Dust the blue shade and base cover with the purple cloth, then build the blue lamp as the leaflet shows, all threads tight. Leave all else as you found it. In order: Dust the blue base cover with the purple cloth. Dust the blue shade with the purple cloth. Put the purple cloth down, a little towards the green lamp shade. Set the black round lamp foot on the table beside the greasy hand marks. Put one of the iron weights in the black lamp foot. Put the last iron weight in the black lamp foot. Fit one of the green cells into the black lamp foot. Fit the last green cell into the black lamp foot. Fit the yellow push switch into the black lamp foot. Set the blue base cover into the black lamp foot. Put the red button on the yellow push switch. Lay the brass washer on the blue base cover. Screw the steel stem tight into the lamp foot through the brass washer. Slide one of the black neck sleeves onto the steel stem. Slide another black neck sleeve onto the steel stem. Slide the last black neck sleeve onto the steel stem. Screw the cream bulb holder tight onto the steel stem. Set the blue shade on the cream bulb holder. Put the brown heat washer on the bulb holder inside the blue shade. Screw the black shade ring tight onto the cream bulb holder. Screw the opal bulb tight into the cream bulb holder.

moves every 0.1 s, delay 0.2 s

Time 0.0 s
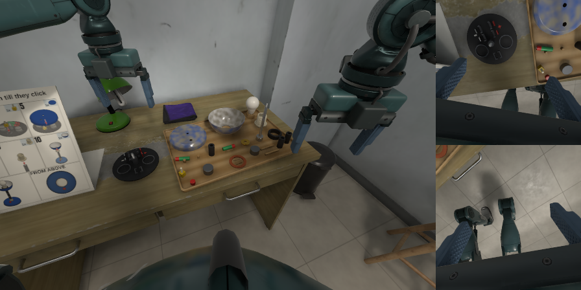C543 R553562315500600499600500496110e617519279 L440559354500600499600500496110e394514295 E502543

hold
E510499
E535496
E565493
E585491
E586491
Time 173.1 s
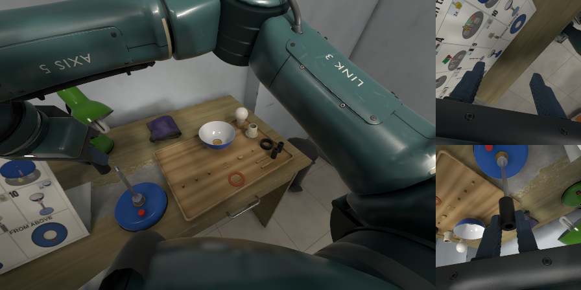C545 R440565306501590543400500501020e507510317 L383556282500600500580500440064e367529213 E478545

hold
R501504509
R501507517
R501509516
R500510510
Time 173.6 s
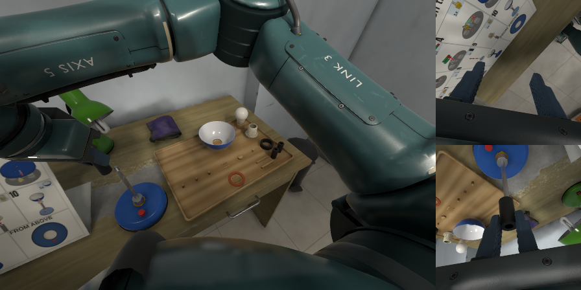C545 R440566308500590543400500501020e507511317 L383556282500600500580500440064e367529213 E478545

R500509504
R500509501
R500510500
R500512500
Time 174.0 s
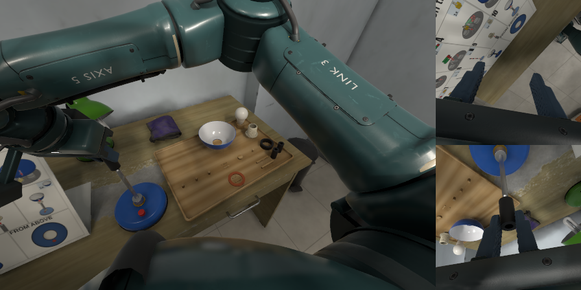C545 R441570313501591543400500501020e508513319 L383556282500600500580500440064e367529213 E478545

R500521500
R500530500
R500534500
R499534500
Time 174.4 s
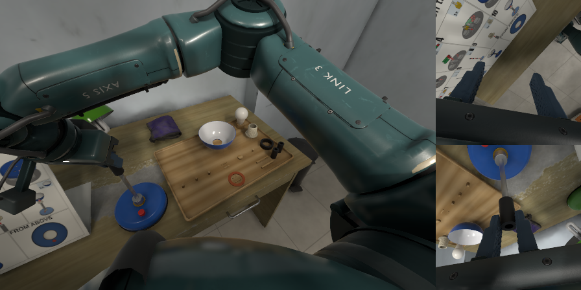C545 R441577313501590543400500501020e508516320 L383556282500600500580500440064e367529213 E478545

R500535500
R500534500
R499532500
R499529500
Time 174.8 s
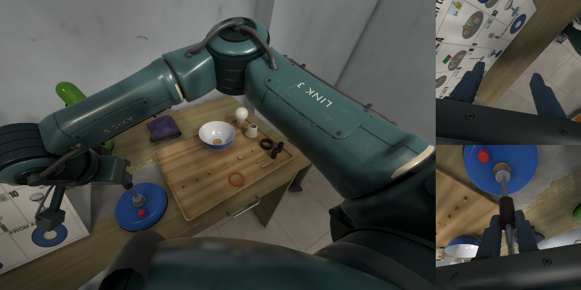C545 R441593313501590543400500501020e505524321 L383556282500600500580500440064e367529213 E478545

R500521500
R500513500
R500506500
hold
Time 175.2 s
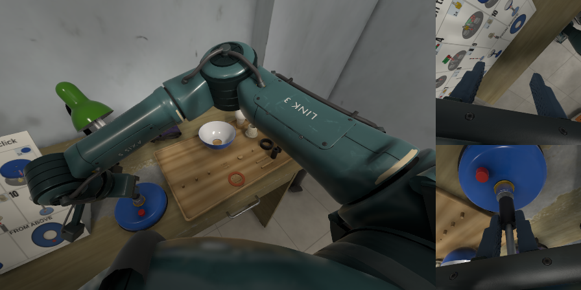C545 R441605312501590543400500501020e503530321 L383556282500600500580500440064e367529213 E478545

hold
R500500500
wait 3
R500500500500500500512
hold
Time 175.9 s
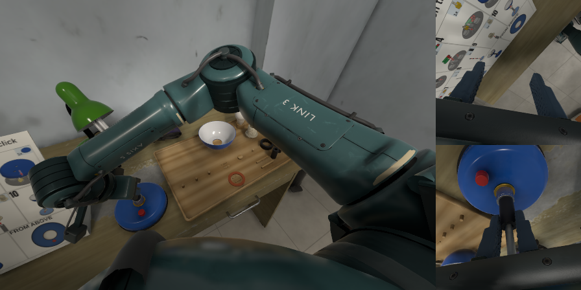C545 R441606312501590543400500501020e503531321 L383556282500600500580500440064e367529213 E478545

hold
hold
R500499500
R500488500
R500472500
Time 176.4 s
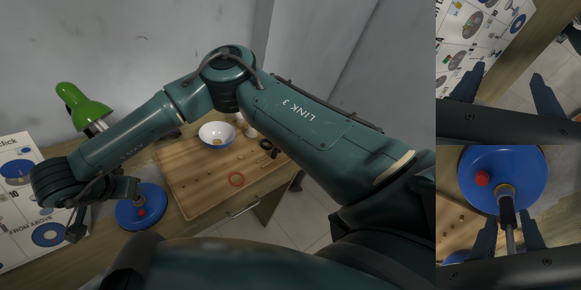C545 R441606312501590543400500501032e503531321 L383556282500600500580500440064e367529213 E478545

R500457500
R501446500
R507444503499500500500
R515448507498500500503
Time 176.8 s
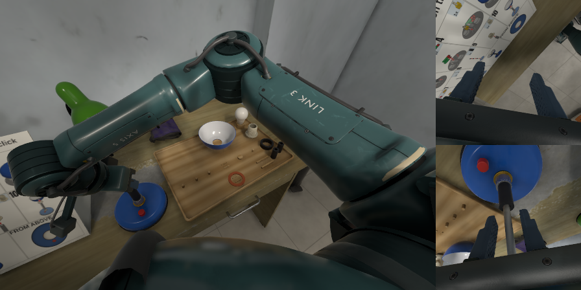C545 R440595312500590543400500501032e505525321 L383556282500600500580500440064e367529213 E478545

R530468513496500500500
R545493520495500500500
R552509523494500500500
R553515523494500500500
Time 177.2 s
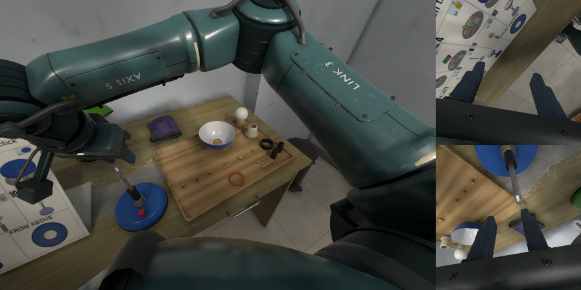C545 R448574316500592540400500501035e516515325 L383556282500600500580500440064e367529214 E478545

R552517523494500499500
R554517524494500499500
R553516523494500500500e561511503
R553516523494501500500
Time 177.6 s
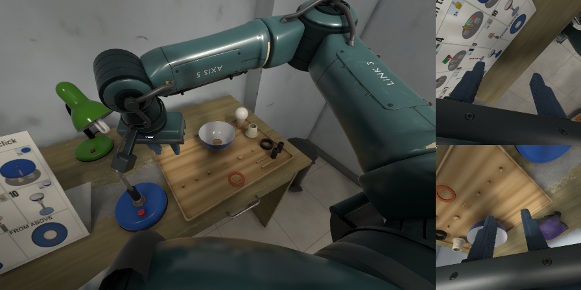C545 R471579326499595531400499500035e542519334 L383556282500600500580500440064e367529213 E478545

R553515523494501499500
R553516523494500499500
R553516524494500500500
R554515524494500500500
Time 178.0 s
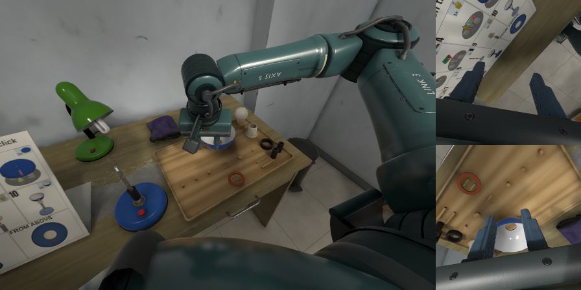C545 R495586336500597523400499501035e569525333 L383556282500600500580500440064e367529213 E478545

R553515523494500500500
R552515523494500500500e537508476
R553516523494500499500
R552515523494500499500
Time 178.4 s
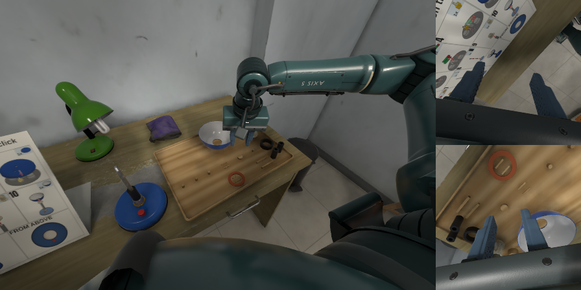C545 R518593346499599513400499501035e592533324 L383556282500600500580500440064e367529213 E478545

R550514521494500500500
R544513519496500500500
R531509514497500499500
R517505508
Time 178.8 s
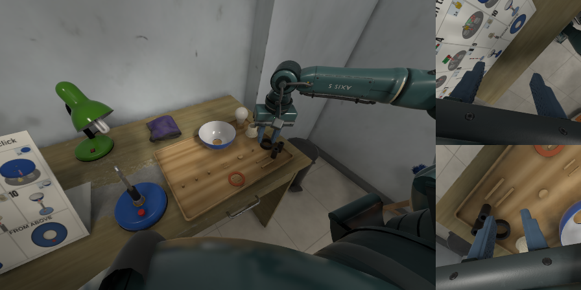C545 R542600356499600503400499501035e605536314 L383555282500600500580500440064e367529213 E478545

R510502505499500500500
R508502504
R505502502
R502501501
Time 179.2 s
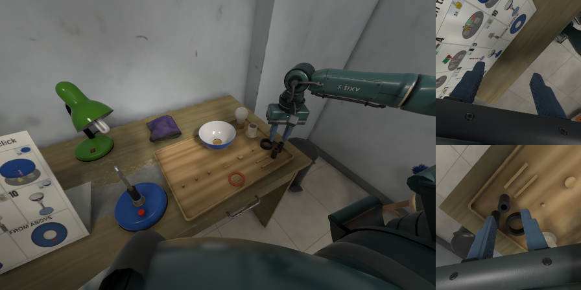C545 R552603361500600500400500501035e608538312 L383556282500600500580500440064e367528213 E478545

hold
hold
R500514500
R500528500
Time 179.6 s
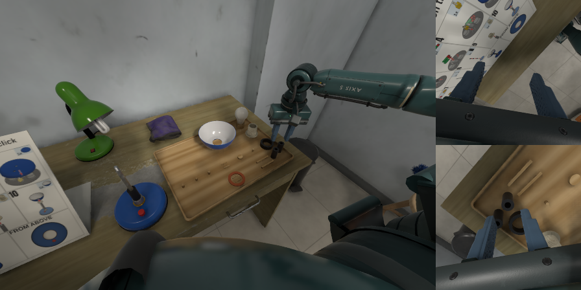C545 R553603361500600500400500501035e608538311 L383556282500600500580500440064e367528213 E478545

R500531500
R500527500
R500521499
R500515500e498500503
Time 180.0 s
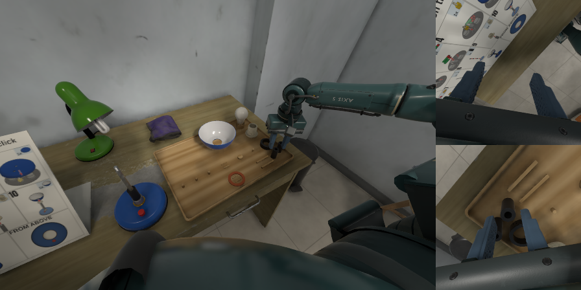C545 R553614361500600500400500501035e607540312 L383555282500600500580500440064e367528213 E478545

R500507500
R500501500
R500500500
R500500500500500499465
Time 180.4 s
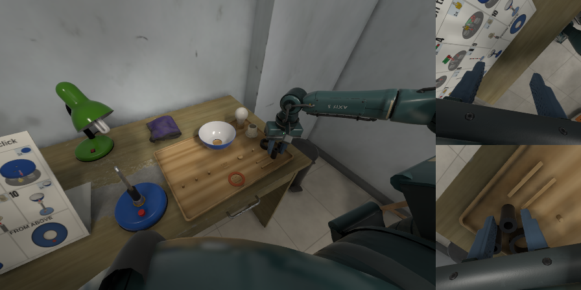C545 R553620361500600500400500501035e606541313 L383556282500600500580500440064e367529213 E478545

hold
hold
hold
hold
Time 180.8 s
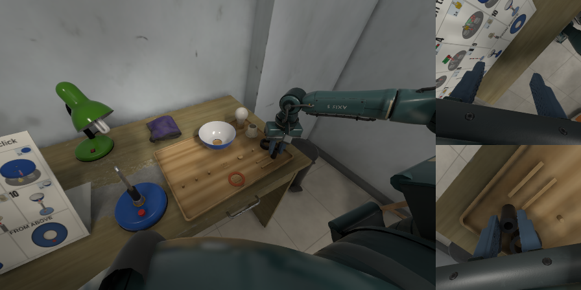C545 R553620361501600500400501501022e606541313 L383556282500600500580500440064e367529213 E478545

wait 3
R500487500
R497474498
R481471490
R464476483500500500500
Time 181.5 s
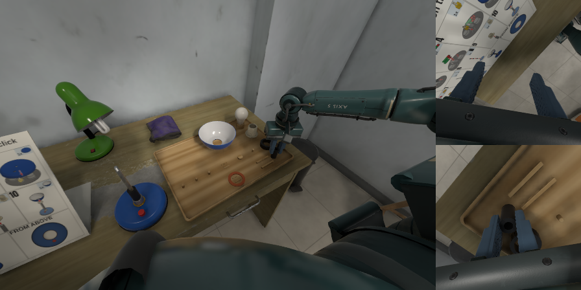C545 R553618361500600500400500501021e606541313 L383556282500600500580500440064e367529213 E478545

R454477479
R452478477e480490518
R452479476e476489520
R452478476e471488521
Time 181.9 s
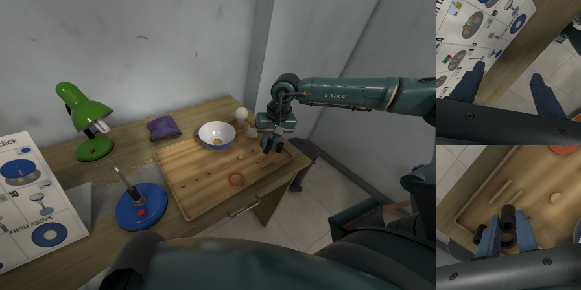C545 R540606355500600500400500501021e603538316 L383556282500600500580500440064e367529213 E478545

R452479477
R452479477
R452478477
R452478477
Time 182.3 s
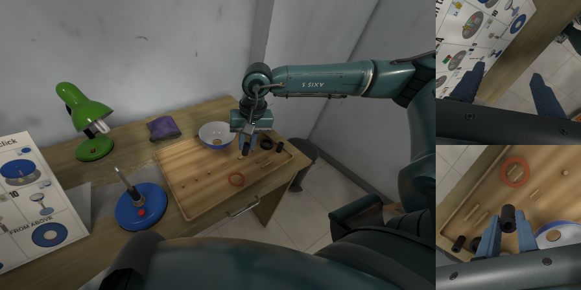C545 R518596344501600500400501501021e590533326 L383556282500600500580500440064e367529213 E478545

R452478477e457483513
R453479477
R452479477
R452478477
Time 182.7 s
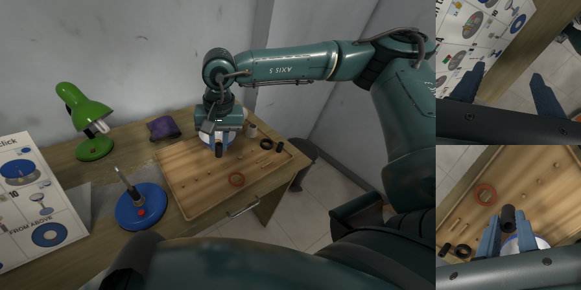C545 R497586334500600500400500501021e571526333 L383556282500600500580500440064e367529213 E478545

R452478477
R453479477
R452479477
R453479477
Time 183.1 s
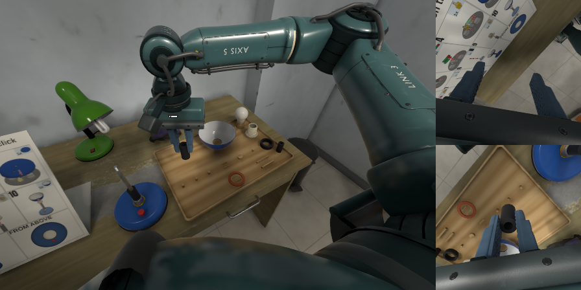C545 R476576324501600500400501501021e549520335 L383555282500600500580500440064e367528213 E478545

R452478477
R454480477
R461486481
R471495486
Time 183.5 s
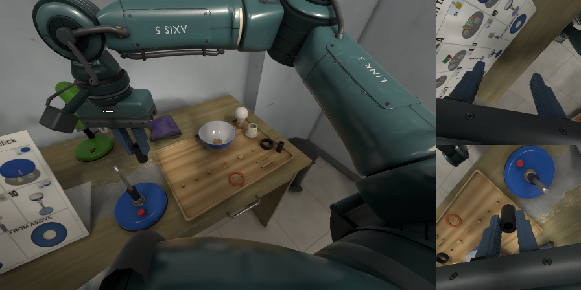C545 R454567314501600500400501501021e527514329 L383555282499600500580500440064e367528213 E478545

R484504493
R495510499
R500508501500500501500
hold
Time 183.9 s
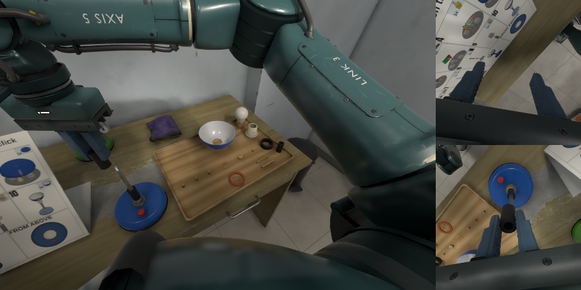C545 R441564307500600500400500501021e514513323 L383555282500600500580500440064e367528214 E478545

R501501500
hold
R500501501
R500504508
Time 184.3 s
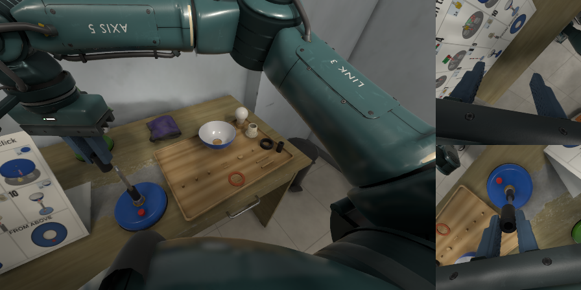C545 R441566307499600500400499501021e514514323 L383555282500600500580500440064e367528213 E478545

R500509514
R500510512
R500509506
R500509502
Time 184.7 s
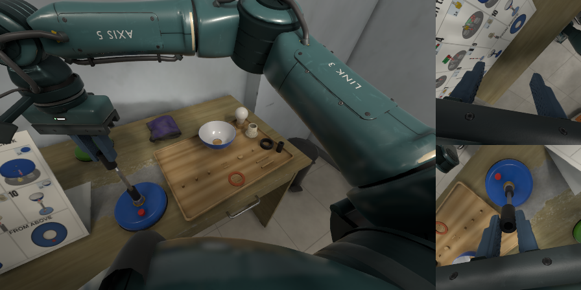C545 R441569311500600500400500501021e514516324 L383555282500600500580500440064e367528213 E478545

R500509501
R500509501
R500510500
R500518500
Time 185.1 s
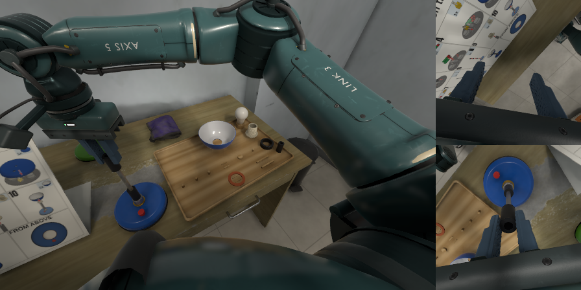C545 R441573312500600500400500501021e515518325 L383555282500600500580500440064e367528213 E478545

R499526500
R500530500
R500532500
R500529501
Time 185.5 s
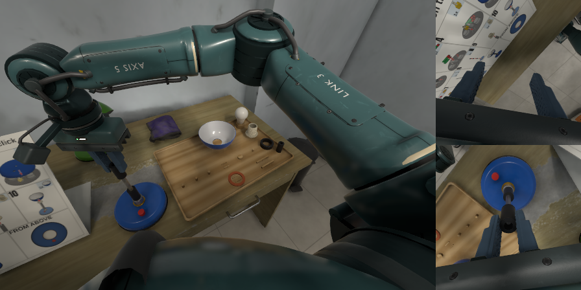C545 R441582312500600500400500501021e514521326 L383555282500600500580500440064e367528213 E478545

R500525500
R500517500
R500511500
R500506500
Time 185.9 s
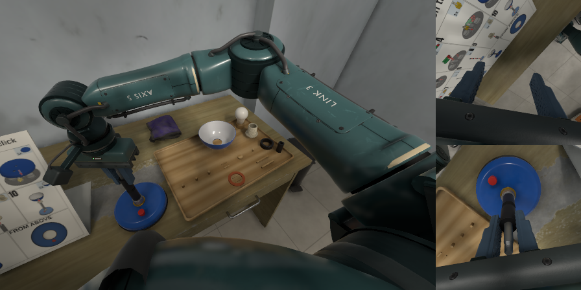C545 R441594312500600500400500501020e514528327 L383555282500600500580500440064e367528213 E478545

hold
hold
R500500500
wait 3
R500500500500500500512
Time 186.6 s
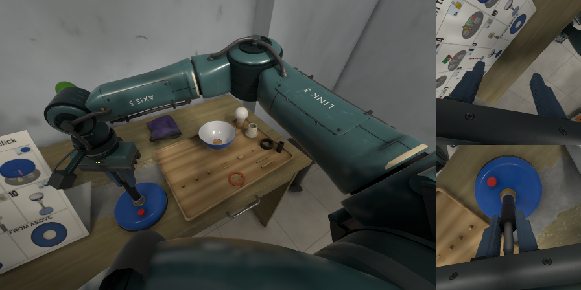C545 R441596312500600500400500501020e513529327 L383555282500600500580500440064e367528213 E478545

hold
hold
hold
R500494500
R500480500
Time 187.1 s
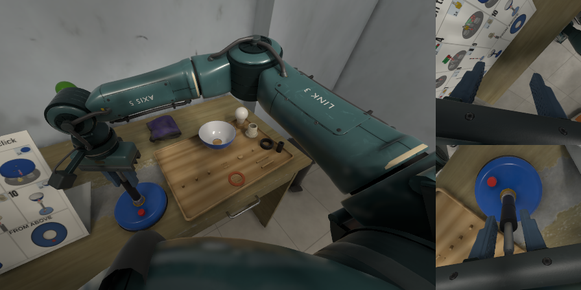C545 R441596312500600500400500501032e513529327 L383555282500600500580500440064e367528213 E478545

R501465500
R503451501500500499500
R512452506
R531471515
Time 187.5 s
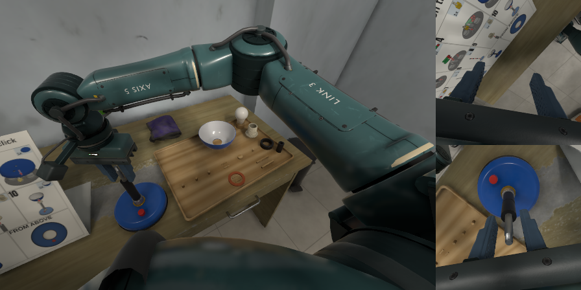C545 R441587312500600500400500501032e514525327 L383555282500600500580500440064e367528213 E478545

R547492522
R553505525
R553512526
R552515525
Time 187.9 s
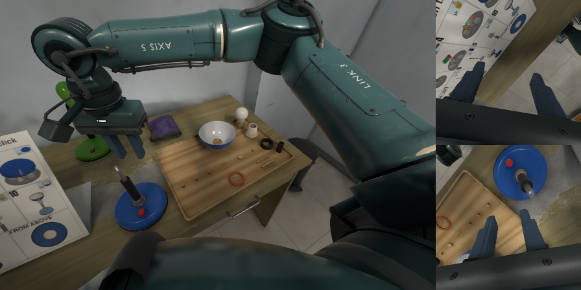C545 R453574318500600500400500501032e527518331 L383555282500600500580500440064e367528213 E478545

R553515526
R554514526
R553514525
R552514525
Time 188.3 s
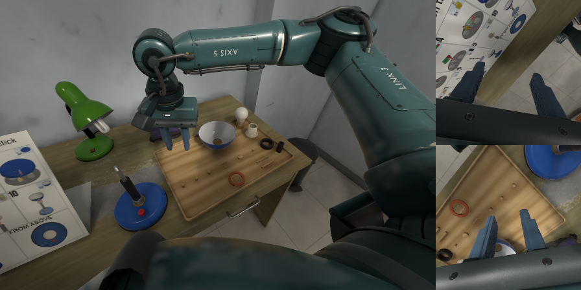C545 R477579329500600500400500501032e552522335 L383555282500600500580500440064e367528213 E478545

R552514525e550508488
R552514525
R552513525
R553514526
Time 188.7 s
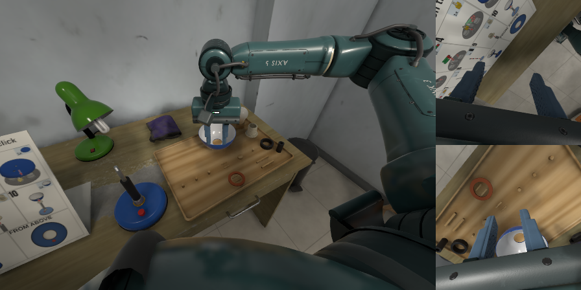C545 R501586341500600500400500501032e575527332 L383555282500600500580500440064e367528213 E478545

R553514526
R553514526
R553514526
R553514525
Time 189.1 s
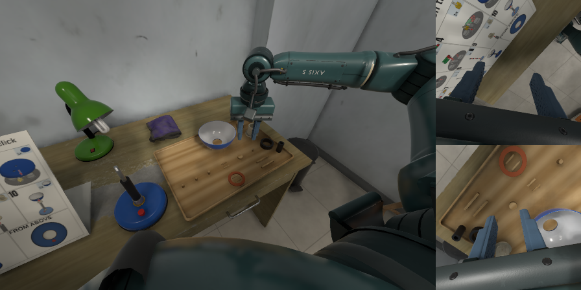C545 R524592352500600500400500501032e593533324 L383555282500600500580500440064e367528213 E478545

R549513524e519505483
R544511521e513501487
R534508517
R522505511
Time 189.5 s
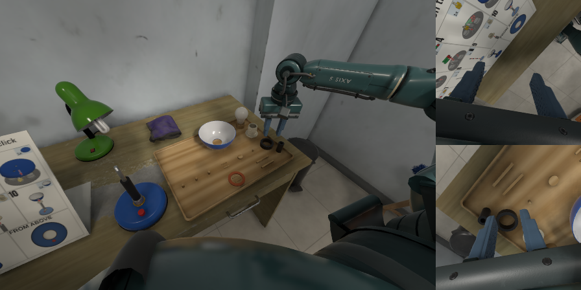C545 R548598363500600500400500501032e604537315 L383555282500600500580500440064e367529213 E478545

R512503506
R509503504
R507502503
R504501502
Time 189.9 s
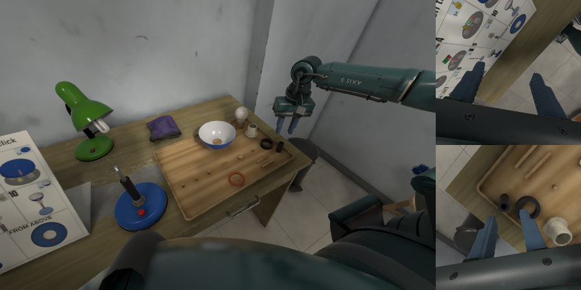C545 R559601368501600500400501501032e607537312 L383555282500600500580500440064e367528213 E478545

hold
hold
R499512500
R499524499500500501500
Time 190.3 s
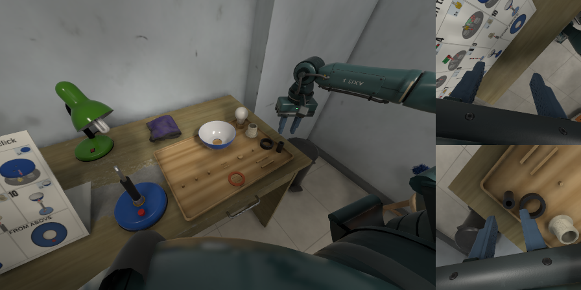C545 R561601369501600500400501501032e608537312 L383555282500600500580500440064e367528213 E478545

R500528499
R500525500
R500522501
R500518500
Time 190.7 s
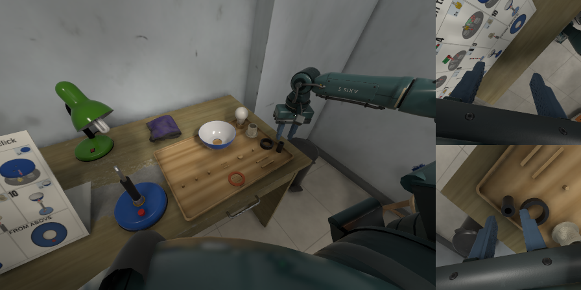C545 R561610369500600500400500501032e607539312 L383555282500600500580500440064e367528213 E478545

R500514500
R500510500
R500505500
R500502500
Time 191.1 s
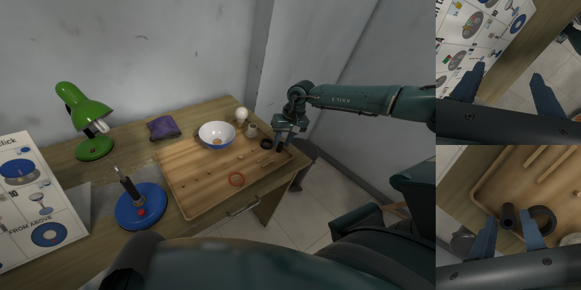C545 R561618369500600500400500501032e606541313 L383555282500600500580500440064e367528213 E478545

hold
R500500500500500500468
hold
hold
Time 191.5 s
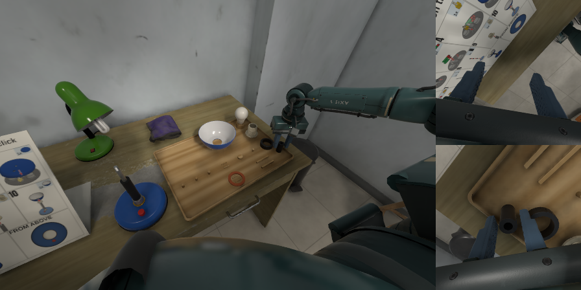C545 R561620369500600500400500501032e606542314 L383555282500600500580500440064e367528213 E478545

hold
hold
hold
hold
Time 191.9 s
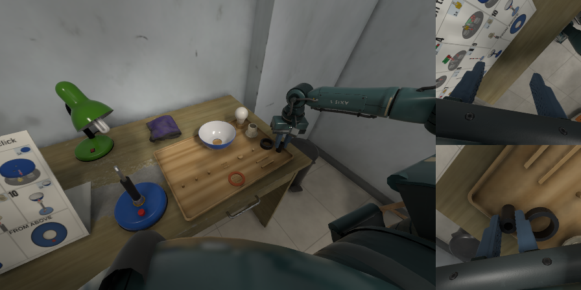C545 R561620369500600500400500501020e606542314 L383555282500600500580500440064e367528213 E478545

hold
R499485500
R495472498
R478471488
R460476479e492491507
R451478475
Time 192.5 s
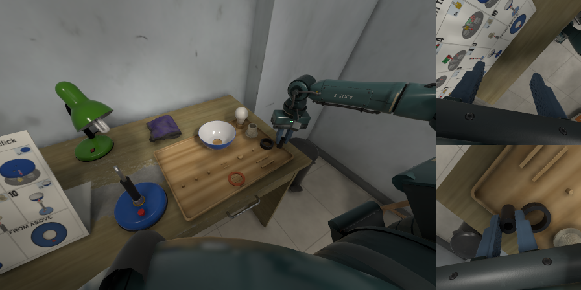C545 R558612368500600500400500501020e606540313 L383555282500600500580500440064e367528213 E478545

R449478473
R450479473
R449479474
R450479475e471487520
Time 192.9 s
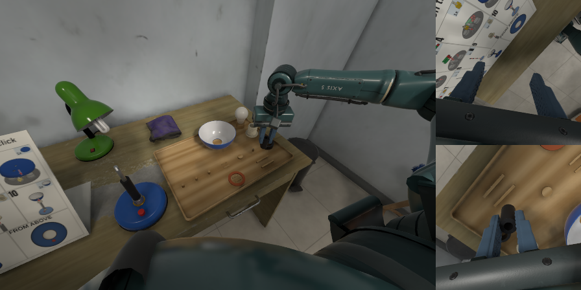C545 R537602357500600500400500501020e602537317 L383555282500600500580500440064e367528214 E478545

R450479474
R450479474
R450479474
R449479474
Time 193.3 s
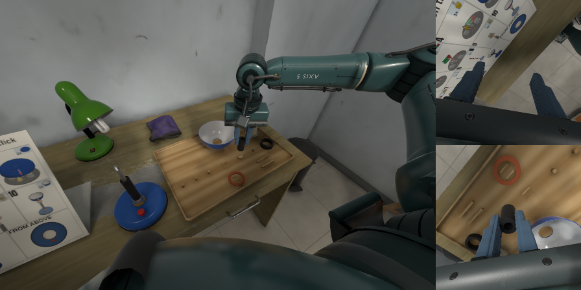C545 R515592345500600500400500501020e589532326 L383555282500600500580500440064e367528214 E478545

R450479474
R449479474e450481509
R450479475e450481505
R450479474
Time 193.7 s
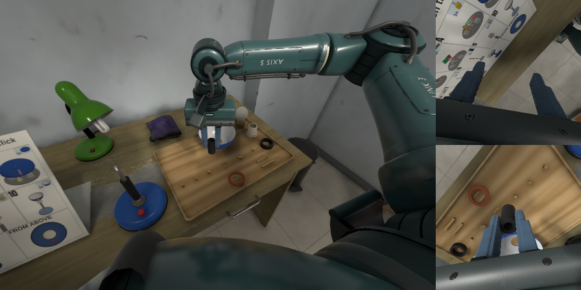C545 R492583334500600500400500501020e569526333 L383555282499600500580500440064e367528213 E478545

R450479474
R450479474
R449479474
R450479474500500500500
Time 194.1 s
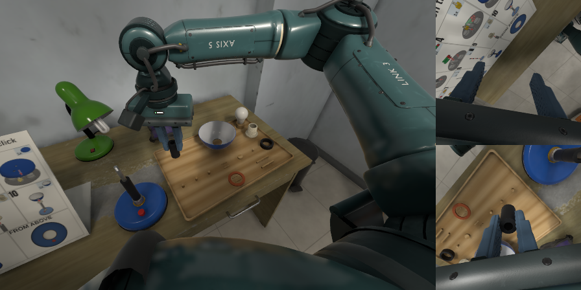C545 R469573322500600500400500501020e546519334 L383555282500600500580500440064e367528213 E478545

R452480475
R457485478
R467493482
R482504491
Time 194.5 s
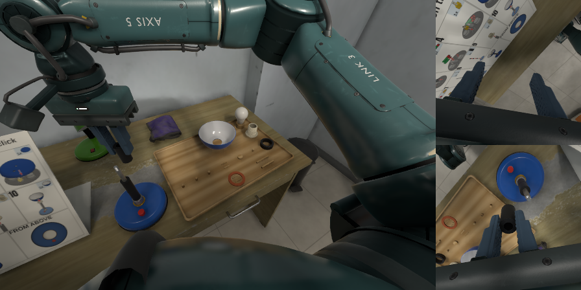C545 R447564311501600500400501501020e523514327 L383555282500600500580500440064e367528213 E478545

R494511498
R500509501
hold
R500500500
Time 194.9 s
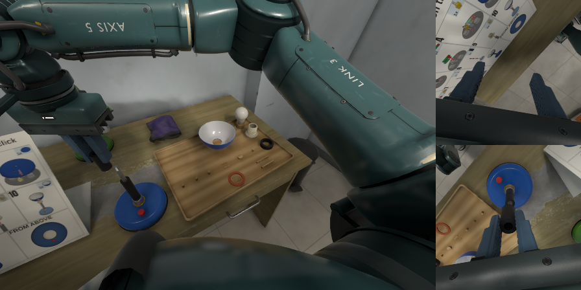C545 R440566308500600500400500501020e513514323 L383555282500600500580500440064e367528213 E478545

hold
R500501501
R500505508
R500509514
R500510511
